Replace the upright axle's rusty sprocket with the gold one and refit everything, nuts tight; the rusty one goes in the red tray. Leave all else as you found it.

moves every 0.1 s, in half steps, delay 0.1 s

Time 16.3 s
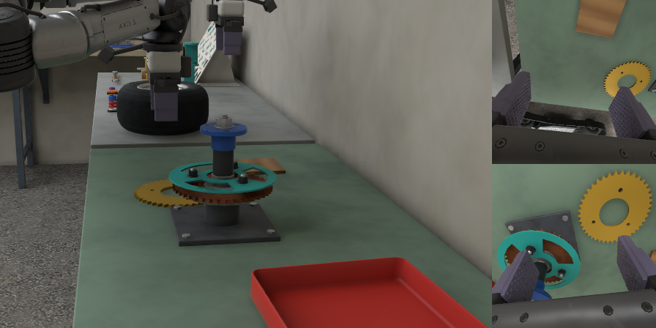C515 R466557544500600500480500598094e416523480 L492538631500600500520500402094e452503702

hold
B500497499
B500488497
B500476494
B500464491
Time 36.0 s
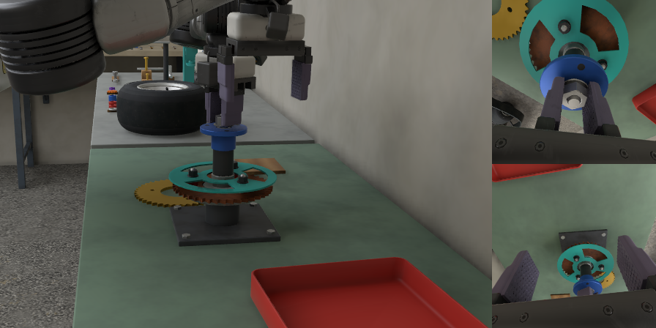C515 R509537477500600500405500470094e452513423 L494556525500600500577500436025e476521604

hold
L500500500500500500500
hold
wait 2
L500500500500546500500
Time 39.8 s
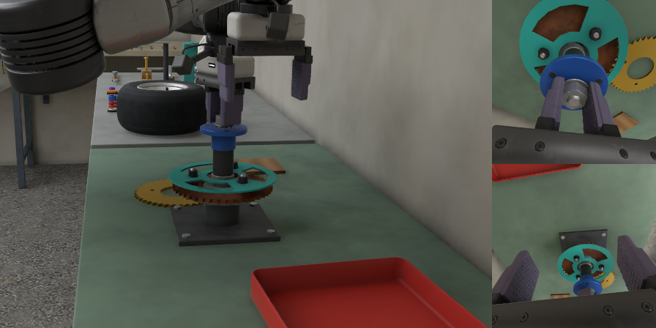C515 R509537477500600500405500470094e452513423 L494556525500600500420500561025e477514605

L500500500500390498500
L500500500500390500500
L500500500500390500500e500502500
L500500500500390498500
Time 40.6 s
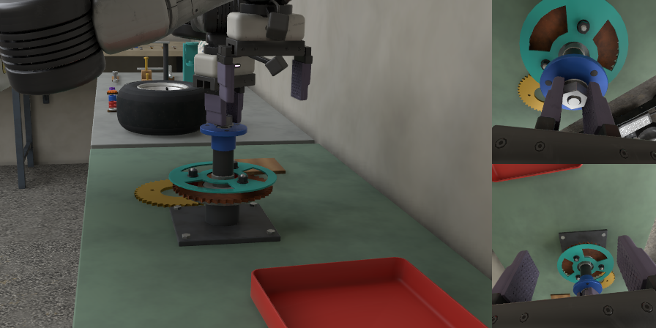C515 R509537477500600500405500470094e452513423 L494556525500600500448500415025e476518604

L500500500500390500500
L500500500500390500500
L500500500500390500500
L500500500500390500500e500506496
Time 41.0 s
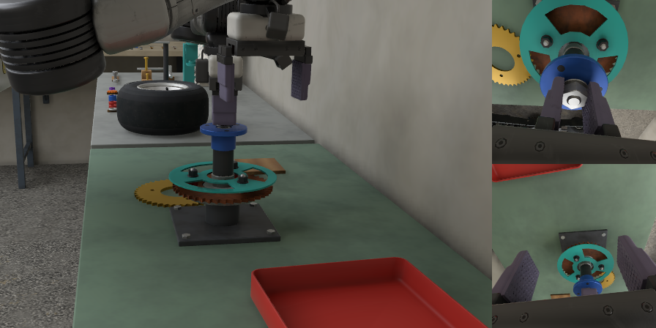C515 R509537477500600500405500470094e452513423 L494556525500600500529500404025e476520604

L500500500500398500511
L500500500500436500500
hold
hold
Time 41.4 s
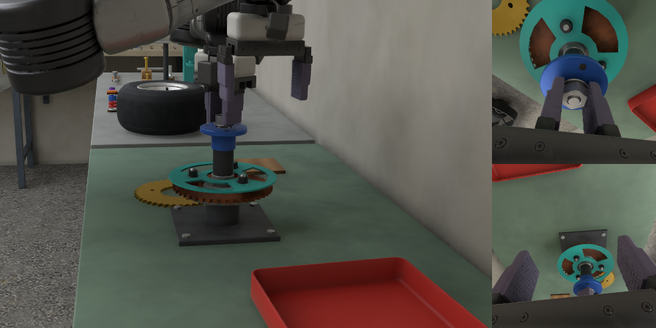C515 R509537477500600500405500470094e452513423 L494556525500600500578500437025e476520604

hold
hold
hold
hold
L500500500500546500500
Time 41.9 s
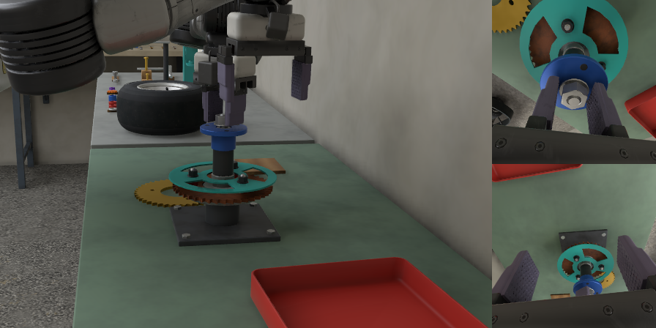C515 R509537477500600500405500470094e452513423 L494556525500600500577500437036e476520604

L500500500500592500500
L500500500500608500500
L500500500500610500500e502484502
L500500500500612500500
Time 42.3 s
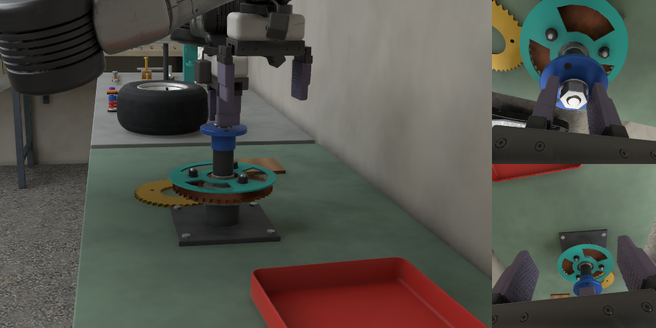C515 R509537477500600500405500470094e452513423 L494556525500600500512500401036e476518604

L502498500500610500500
L500500500502610500500
L500500500502610500500
L500500500500610500500e502486500
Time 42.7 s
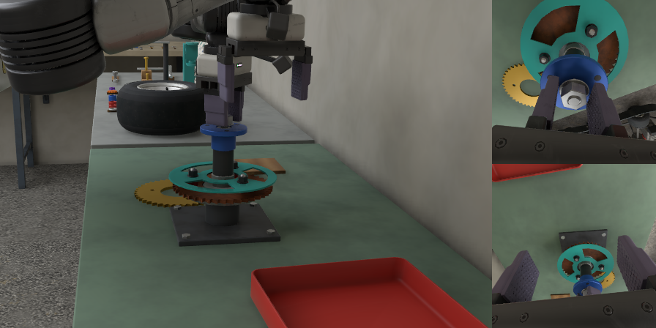C515 R509537477500600500405500470094e452513423 L494556525500600500434501424036e476517604

L500500500500610500500
L500500500500610500500
L500500500500610500500
L500500500500610500500
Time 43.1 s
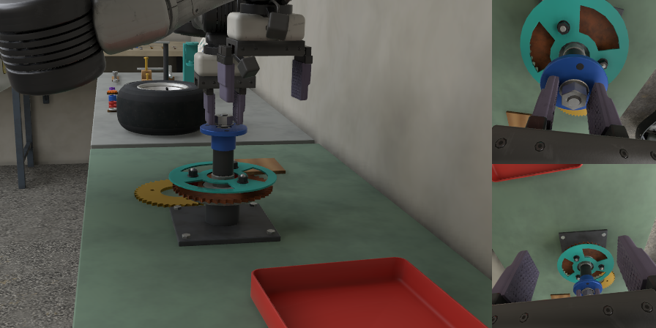C515 R509537477500600500405500470094e452513423 L494556525500600500400500498036e477515604

L500500500500610500500
L500500500500608500500e502488498
L500500500500610500500
L500498500500610500500
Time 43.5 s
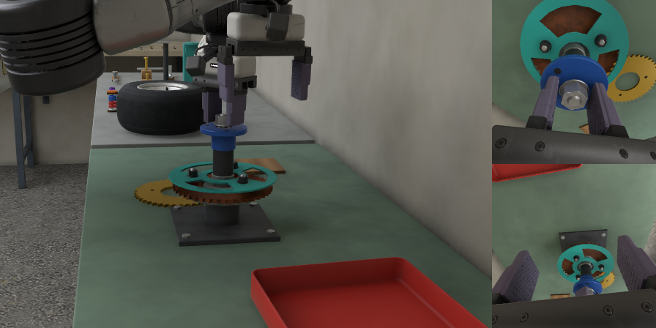C515 R509537477500600500405500470094e452513423 L494556525500600500432500573036e477513605

L500498500500608500500
L500500500500610500500
L500502500502602500479e500494498
L500500500500564500500
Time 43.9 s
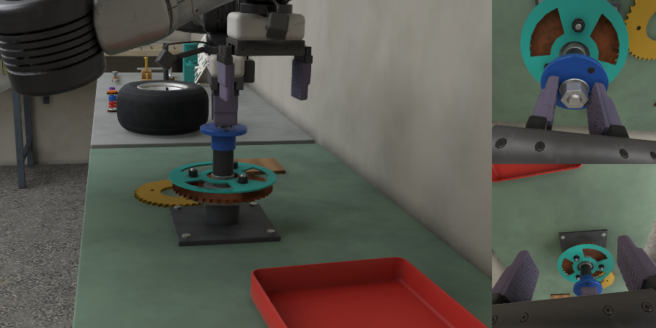C515 R509537477500600500405500470094e452513423 L494556525500600500506500600036e477513604

L500500500500522500500
hold
L500500500
hold
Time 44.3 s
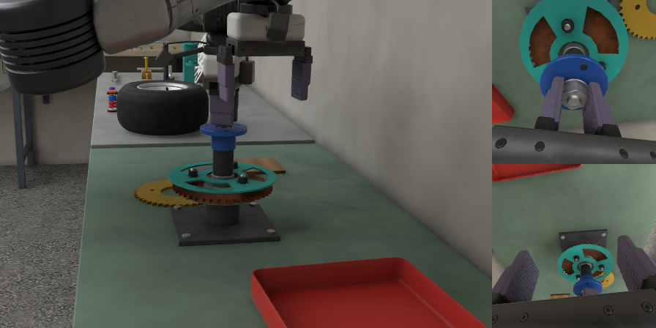C515 R509537477500600500405500470094e452513423 L494556525500600500516500599025e477512604

L500498500500492500500
L500498500500454500500
L500498500500412500500e500502500
L500498500500394500500
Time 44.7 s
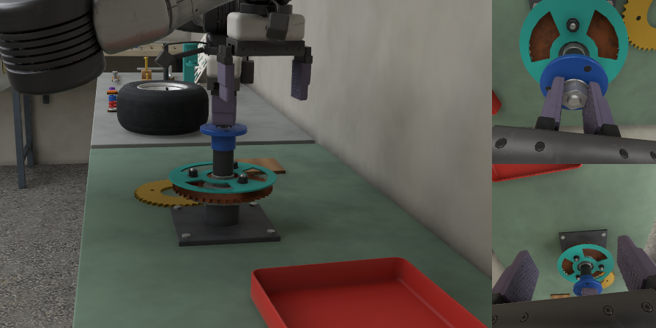C515 R509537477500600500405500470094e452513423 L494556525500600500481500598025e477513604

L500498500500392500500
L500498500500390500500e500500500
L500498500500388500500
L500498500500390498500
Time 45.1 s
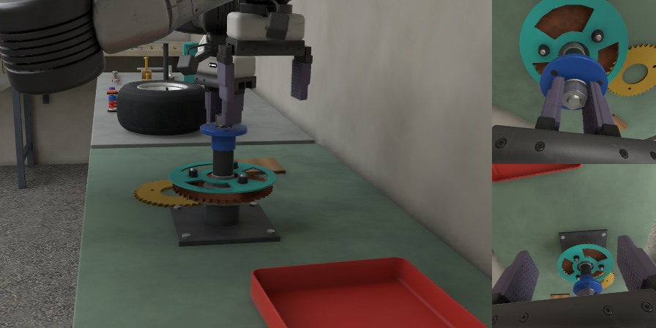C515 R509537477500600500405500470094e452513423 L494556525500600500415500552025e477514605

L500498500500390498500
L500498500500390500500e500502500
L500498500500390500500
L500498500500392498500
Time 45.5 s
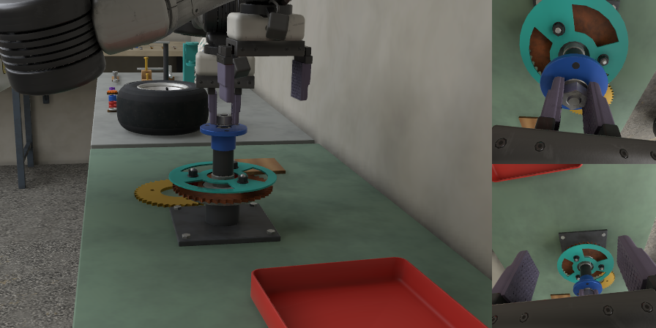C515 R509537477500600500405500470094e452513423 L494556525500600500404500471025e477515604

L500498500500392500500
L500498500500390500500e500502498
L500498500500390500500
L500498500500390500500
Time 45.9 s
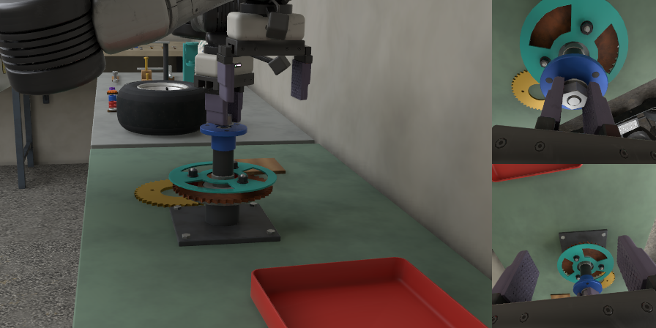C515 R509537477500600500405500470094e452513423 L494556525500600500457500410025e476517604

L500498500500390500500
L500498500500390500500e500504498
L500498500500390500500
L500498500500390500500
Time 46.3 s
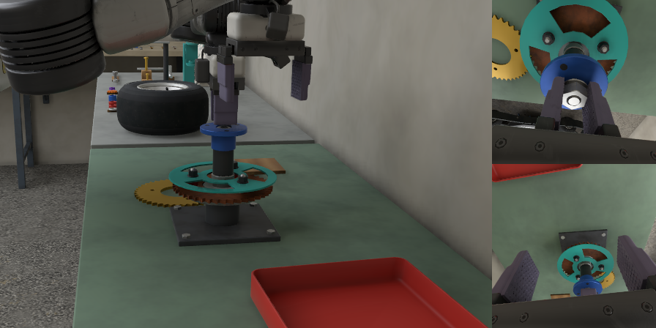C515 R509537477500600500405500470094e452513423 L494556525500600500538500407025e476518604

L500498500500396500511
L500498500500436500500
L500498500500478500500
hold
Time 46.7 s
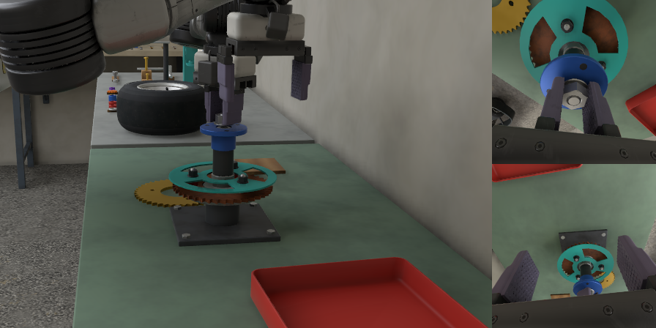C515 R509537477500600500405500470094e452513423 L494556525500600500578500437029e476521604

hold
hold
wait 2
L500502500500546500500
L500502500502594500500e502484502
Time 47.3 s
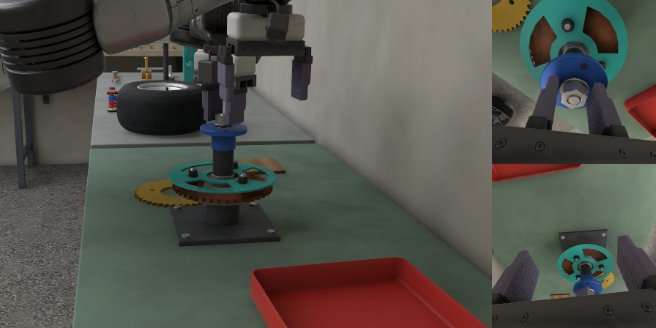C515 R509537477500600500405500470094e452513423 L494555525500600500574500433036e476520604

L500500500502608500500
L502498500500608500500
L500500500500610500500
L500500500500610500500
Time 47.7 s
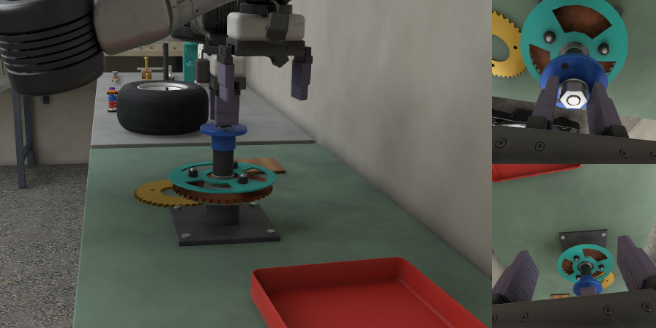C515 R509537477500600500405500470094e452513423 L494555525500600500502500400036e476518604

L500500500500610502500e502484500
L500500500500610500500
L500500500500610500500
L500500500500610500500
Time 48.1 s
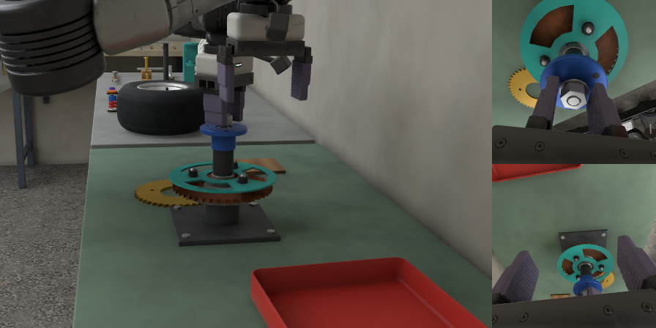C515 R509537477500600500405500470094e452513423 L494556525500600500427500432036e477515604

L500500500500610500500
L500500500500610500500
L500500500500610500500e500490502
L500500500500610500500
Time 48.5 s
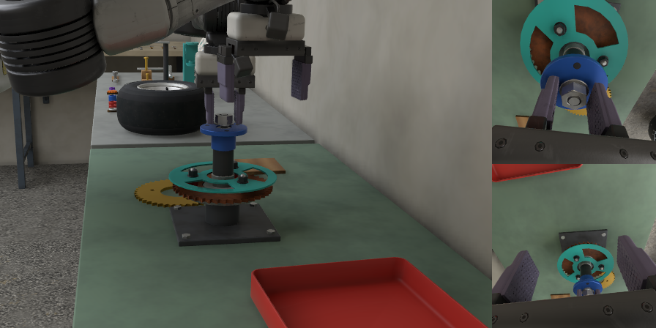C515 R509537477500600500405500470094e452513423 L494556525500600500400500509036e477514605

L500500500500610500500
L500500500500608500500
L500498500500610500500
L500500500500610498500e502488498
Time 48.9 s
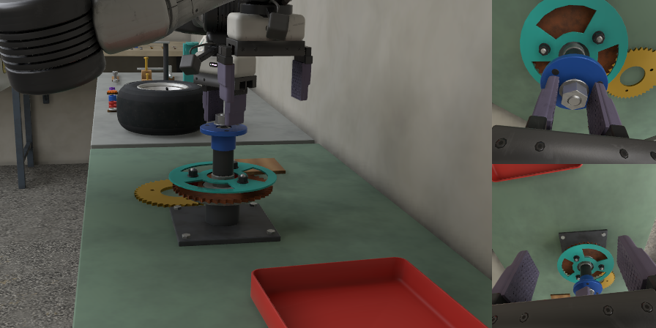C515 R509537477500600500405500470094e452513423 L494556525500600500440500580036e477513605

L500500500500610498500
L500500500500602500479
L500500500500562500500
L500500500500522500500
